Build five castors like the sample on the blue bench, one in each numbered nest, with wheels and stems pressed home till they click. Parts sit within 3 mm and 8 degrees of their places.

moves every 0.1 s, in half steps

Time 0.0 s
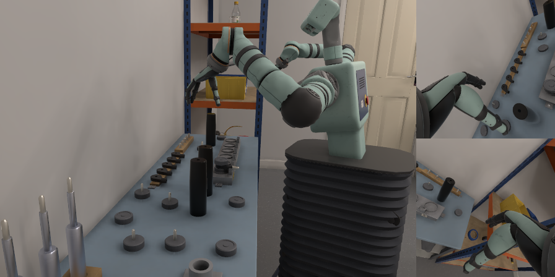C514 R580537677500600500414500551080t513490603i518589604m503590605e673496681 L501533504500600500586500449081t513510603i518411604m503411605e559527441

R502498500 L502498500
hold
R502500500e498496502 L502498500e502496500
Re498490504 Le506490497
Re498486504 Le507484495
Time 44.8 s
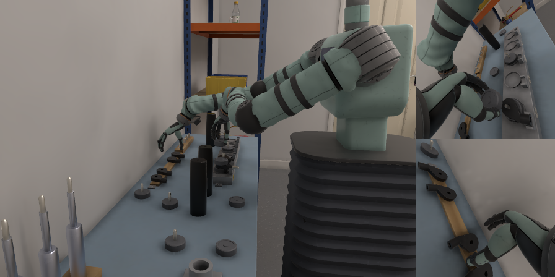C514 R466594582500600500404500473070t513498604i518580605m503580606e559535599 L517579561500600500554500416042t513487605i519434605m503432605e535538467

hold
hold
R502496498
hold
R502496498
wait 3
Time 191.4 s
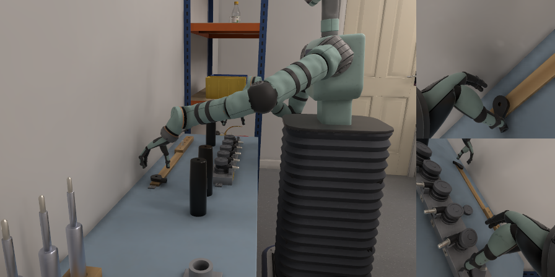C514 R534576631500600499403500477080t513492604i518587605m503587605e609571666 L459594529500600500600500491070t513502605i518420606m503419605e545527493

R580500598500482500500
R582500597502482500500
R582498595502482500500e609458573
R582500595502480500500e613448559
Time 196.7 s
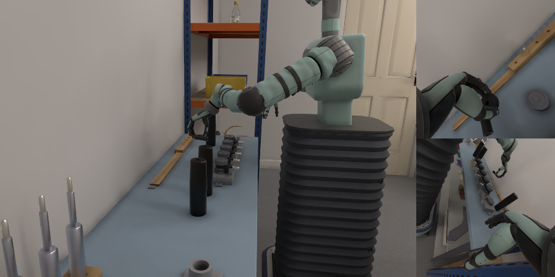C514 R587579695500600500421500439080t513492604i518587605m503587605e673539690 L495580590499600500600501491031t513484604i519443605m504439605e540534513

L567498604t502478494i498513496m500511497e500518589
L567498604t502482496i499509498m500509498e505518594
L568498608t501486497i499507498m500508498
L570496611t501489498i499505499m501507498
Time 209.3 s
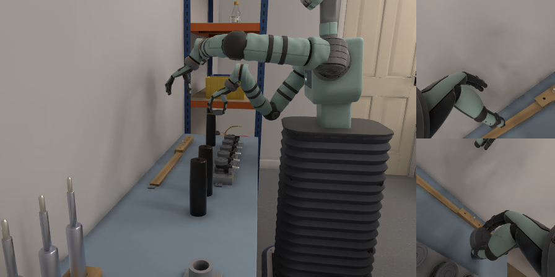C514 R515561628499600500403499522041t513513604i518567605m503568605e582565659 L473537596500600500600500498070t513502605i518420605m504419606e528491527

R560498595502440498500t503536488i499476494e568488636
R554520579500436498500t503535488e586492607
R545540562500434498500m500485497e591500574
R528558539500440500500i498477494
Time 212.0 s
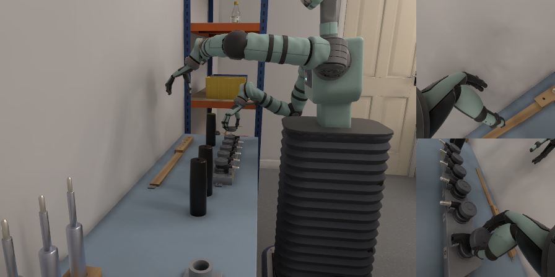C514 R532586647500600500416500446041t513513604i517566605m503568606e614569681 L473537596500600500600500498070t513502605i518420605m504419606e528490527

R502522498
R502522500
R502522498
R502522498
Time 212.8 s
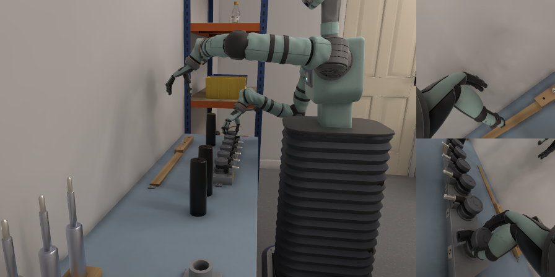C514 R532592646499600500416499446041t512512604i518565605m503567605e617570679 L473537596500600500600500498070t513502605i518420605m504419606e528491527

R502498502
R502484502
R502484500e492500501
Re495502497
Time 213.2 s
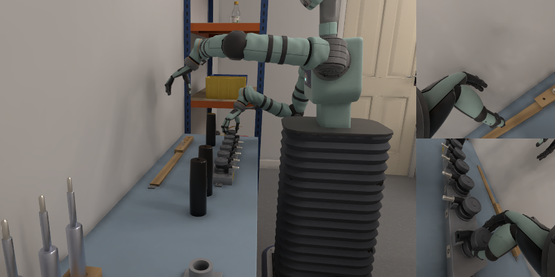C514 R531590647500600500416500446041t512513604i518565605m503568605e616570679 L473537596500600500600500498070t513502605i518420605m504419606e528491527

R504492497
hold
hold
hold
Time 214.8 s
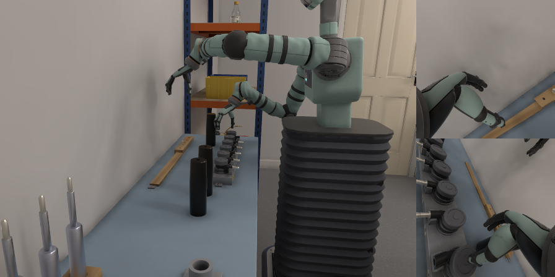C514 R521583641501600500408500460063t512501604i518577605m503577605e606570676 L473537596500600500600500498070t513502605i518420605m504419606e528491527

R418482435502538502500
R410492432500542502500
R400496451500544502500e410474452
R396496478500542502500t500501500e407454485
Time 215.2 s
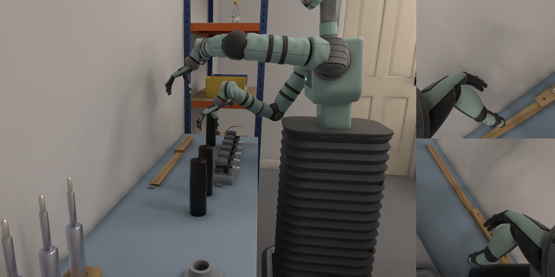C514 R500582629501600500400501491063t512501604i518577605m503577605e587567662 L473537596500600500600500498070t513502605i518420605m504419606e528491527

R394500507500542502500e412446494
R398506522501540504500e423448485
R412516518501536504500e435452481
R426526508500532502500e441450484
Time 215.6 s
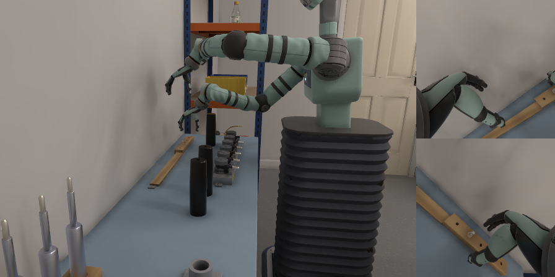C514 R478585632501600500402501520062t513502604i518577605m503577605e570556658 L473537596500600500600500498070t513502605i518420605m504419606e528491527

R450526501503524504500e454454492
R472520500503514504500e469466496
R488510502500508502500e484482498
R498502500
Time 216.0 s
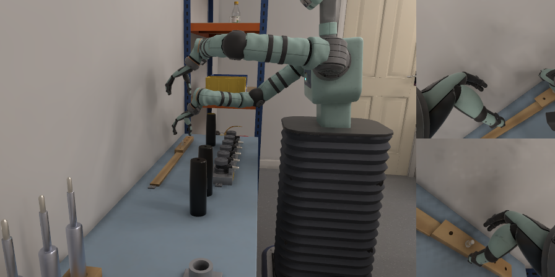C514 R472589632500600501405500530062t513502604i518577605m503577605e562549657 L473537596500600500600500498070t513502605i518420605m504419606e528490527

hold
hold
hold
R502510500t500506500i500495500m500495500
R500524498
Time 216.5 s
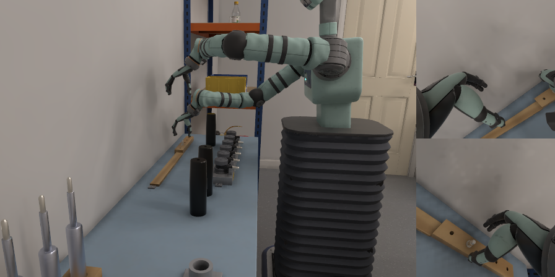C514 R472592632500600501405500530057t513505604i518574605m504574605e562549657 L473537596500600500600500498070t513502605i518420605m504419606e528490527

R500536498t500506500i500495500m500495500
R502540498t500505500i500495500m500495500
R504530499t500505500i500495500m500495500
R504516499t500505500i500495500m500495500
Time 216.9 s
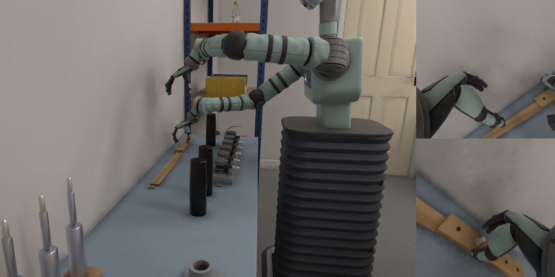C514 R472600632500600500405500530044t513511604i518568605m504568605e563550655 L473537596500600500600500498070t513502605i518420605m504419606e528491527

R502506500t500504500i500495500m500495500
Rt500504500i500495500m500495500
Rt500504500i500495500m500495500
R502496500498498500500t500504500i500495500m500495500
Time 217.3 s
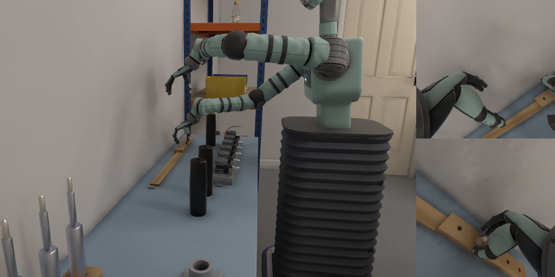C514 R472600632500600500405500530034t513516604i518562605m504562605e563550655 L473537596500600500600500498070t513502605i518420605m504419606e528491527

Rt500504500i500495500m500495500
R504496499t500504500i500495500m500495500
Rt500504500i500495500m500495500
Rt500504500i500495500m500495500
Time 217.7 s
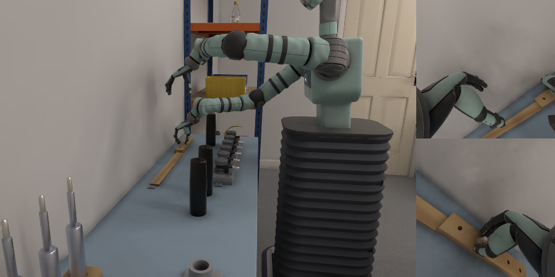C514 R472600632500600500404500529023t513520604i518556605m504556605e563550655 L473537596500600500600500498070t513502605i518420605m504419606e528491527

Rt500504500i500495500m500495500
Rt500504500i500495500m500495500
Rt500504500i500495500m500495500
Rt500504500i500495500m500495500
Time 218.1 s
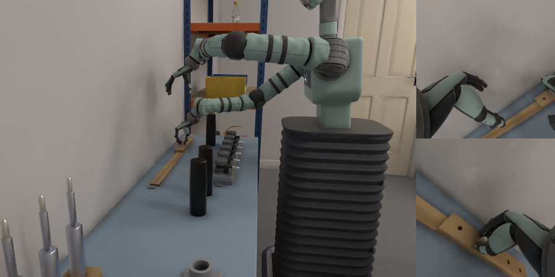C514 R472600632500600500404500529012t513525604i518550605m504550606e563550655 L473537596500600500600500498070t513502605i518420605m504419606e528491527

Rt500504500
R502496500t500504500
Rt500504500
Rt500501500i500498500
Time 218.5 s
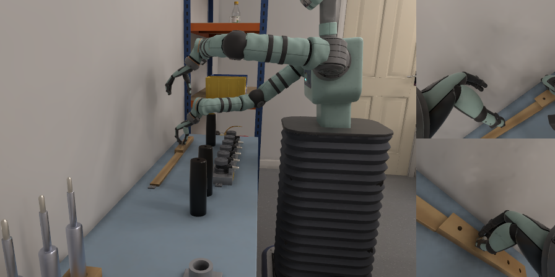C514 R472600632500600500404500529006t513528605i518547605m504548606e563550655 L473537596500600500600500498070t513502605i518420605m504419606e528491527

Rt500504499i499496499m500497499
Rt500505498i499495498
Ri500497499m500496499
R502494500t500504499
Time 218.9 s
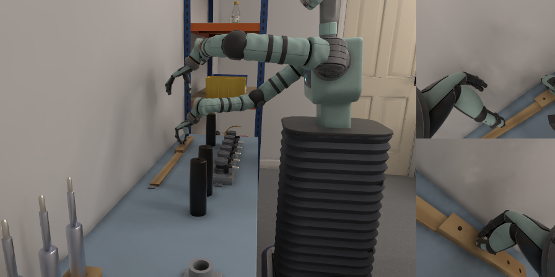C514 R472600632500600500404500529003t513529604i518544605m503547606e563550655 L473537596500600500600500498070t513502605i518420605m504419606e528491527

R502488500
R504480499
R504466499
R504450499
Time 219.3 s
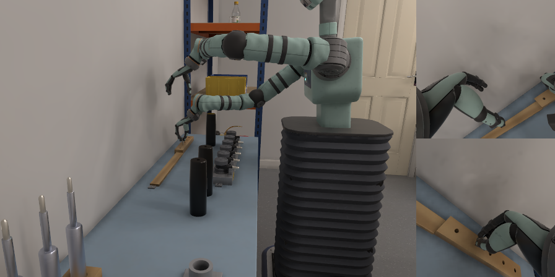C514 R472595632500600500404500529003t513529604i518544605m503546606e563550656 L473537596500600500600500498070t513502605i518420605m504419606e528491527

R506434501500496500500
R510418503500492500500
R515400504500488500500m500496498e493486523
R521386505500482500500t499505498i499498499e491480525
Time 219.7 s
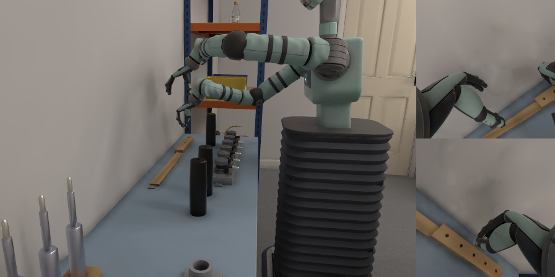C514 R474576633500600499402500522003t514529604i518544605m503546606e563549660 L473537596500600500600500498070t513502605i518420605m504419606e528491527

R531382506500478500500e493482523
R544390510502478500500t499505499e497488525
R567420515502478498500t499506498
R588452522500478498500m501496498
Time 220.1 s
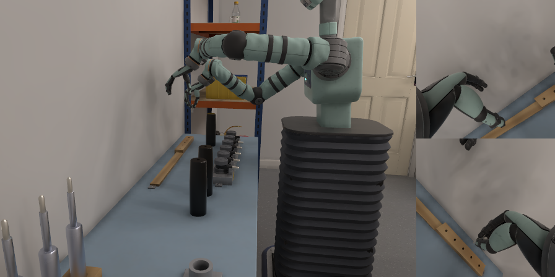C514 R486556635499600500400499505002t513530604i517544604m503546606e564548666 L473537596500600500600500498070t513502605i518420605m504419606e528491527

R607478527500478498500
R615496528500478498500i500497500
R613514529499482496500
R604528524502484498500
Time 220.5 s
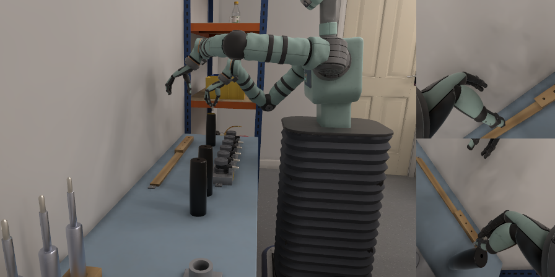C514 R510557642498600500400498490002t513530604i517543605m504546606e579558675 L473537596500600500600500498070t513502605i518420605m504419606e528490527

R587546516508482501500
R572558508517480504500
R563554499528472512500t500505499i500499499m500496498
R557544490539464519500
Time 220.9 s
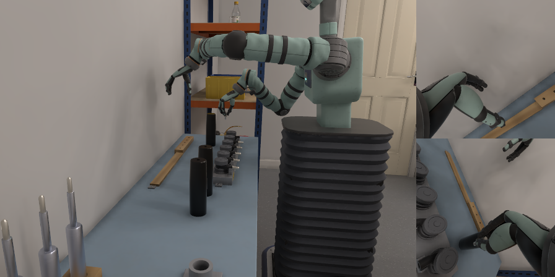C514 R525568644489598516405494471003t513529604i517543605m504546606e599565682 L473537596500600500600500498070t513502605i518420605m504419606e528491527

R555536488544458522500t499504499i500500499
R555534488546456524500
R555532488548454526500
R555532488548454526500t500506499i500499500
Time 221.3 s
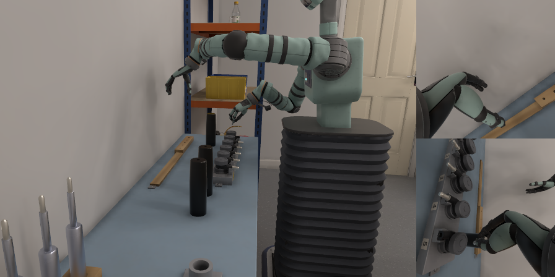C514 R536576642461582541422493438003t513529604i517544604m504546606e614563691 L473537596500600500600500498070t513502605i518420605m504419606e528491527

R553532490548456526500i500498500
R553534490548454526500t500506498m500495498
R555536492550452525500t499505498e537454547
R554536494552452527500t499503499i500499500m500496499e530454542
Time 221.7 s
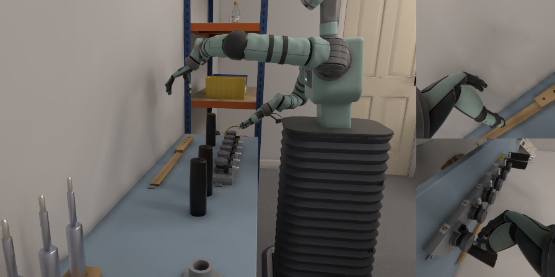C514 R547583641430553548449509415002t513529604i518544605m503546606e625554701 L473537596500600500600500498070t513502605i518420605m504419606e528491527

R544536496550452527500t499502499i500501500e521458533
R534536497548454528500e508464527
R520538501548456526500t499502500m500497498
R508538503546456526500t499502500
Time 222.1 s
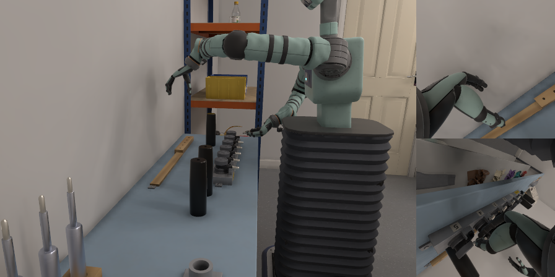C514 R552591641408521533476535409004t513528605i518545605m503546606e628546707 L473537596500600500600500498070t513502605i518420605m504419606e528491527

R503534504544458524500t499504499i500498499
R503530504539464521500t499503499i500499500
R502522502528474514500m501498499
R502512500518484510500t499502499
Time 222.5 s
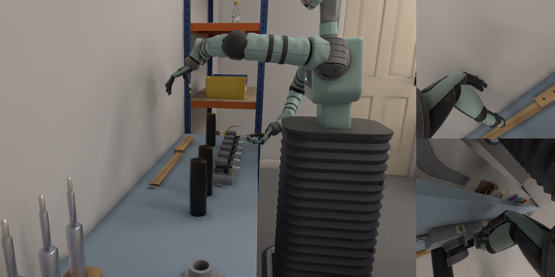C514 R552597641401501512491555417004t513529605i518544605m503546606e625544710 L473537596500600500600500498070t513502605i518420605m504419606e528491527

R500502500509492505500
Rm500498499
R502496498t500504499m500497499
R502498498500500500500t500505499i500499499
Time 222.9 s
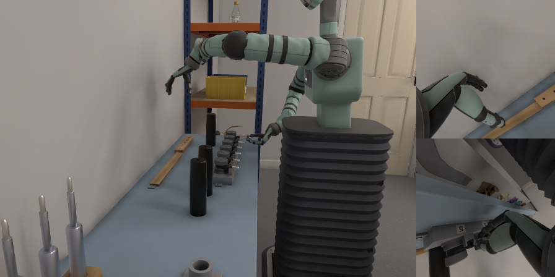C514 R552597641400500509492557418004t513529604i518544605m504546606e624543710 L473537596500600500600500498070t513502605i518420605m504419606e528491527

Ri500498499
hold
hold
R495498497i500499500
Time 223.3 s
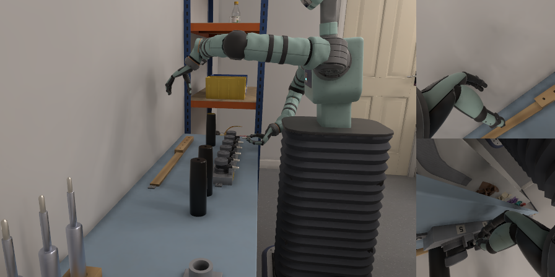C514 R552597641400500509492557418003t513529604i518544605m504546606e624543710 L473537596500600500600500498070t513502605i518420605m504419606e528491527

R491500495
R490498497
R490496499t499503499
R490498499t499502500
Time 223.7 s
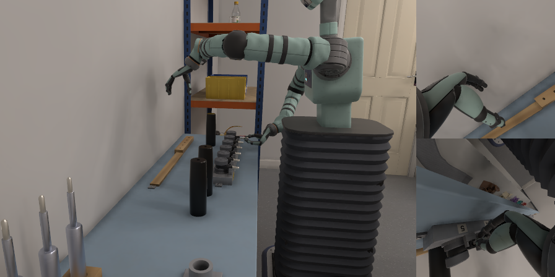C514 R550598640400500509492557418003t513529604i518544605m504546606e623544709 L473537596500600500600500498070t513502605i518420605m504419606e528491527

R488498500t499501500i499500500
R482496501
R480496501i500501500m500498499
R486498500
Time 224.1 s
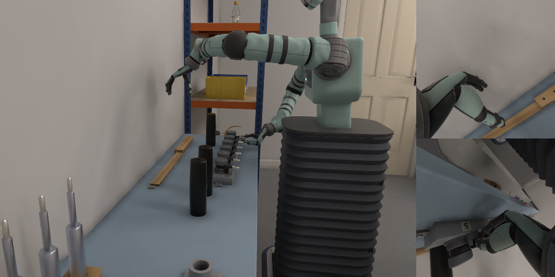C514 R545598641400500509492557418004t513528605i517544605m503546606e620544709 L473537596500600500600500498070t513502605i518420605m504419606e528491527

hold
hold
hold
Rt500501499
hold
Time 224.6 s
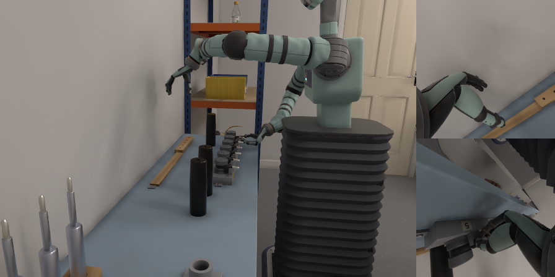C514 R545598641400500509492557418005t513528605i518545605m503546606e620544709 L473537596500600500600500498070t513502605i518420605m504419606e528491527

hold
Rt500504499i500499500
Rt500506499i500498499
hold
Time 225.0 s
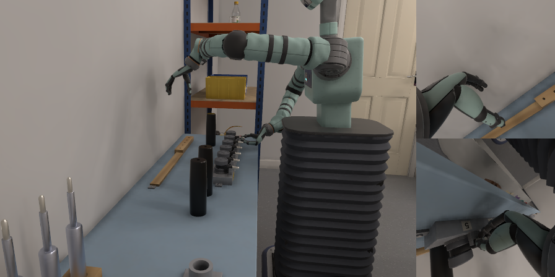C514 R545598641400500509492557418003t513529604i518544605m503546606e620544709 L473537596500600500600500498070t513502605i518420605m504419606e528491527

Rt499504499m500497499
Rt500502499m500498499
Rt500499500i500500501m500499500
Rt500499500i500501501m500501500
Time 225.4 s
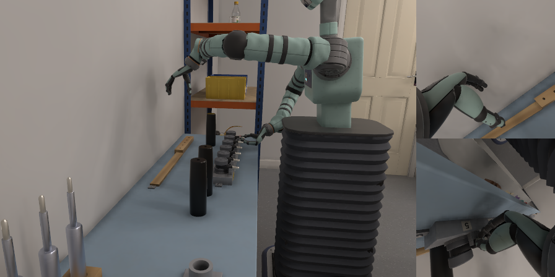C514 R545598641400500509492557418004t513528604i518544605m503546606e620544709 L473537596500600500600500498070t513502605i518420605m504419606e528491527

Rt500498500i500502500m500502500
Rt500498500i500503500m500503500
Rt500497500i500504500m500503500
Rt500493500i500510500m500509499
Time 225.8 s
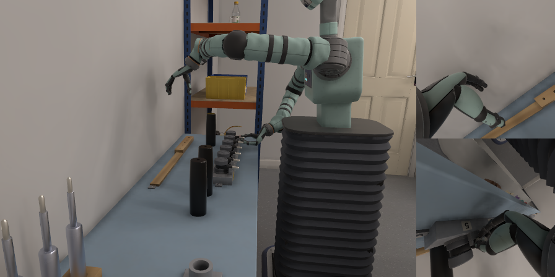C514 R545598641400500509492557418011t513525604i518548605m503550606e620544709 L473537596500600500600500498070t513502605i518420605m504419606e528491527

Rt500495500i500509500
Rt500498500i500507500
hold
R506496497
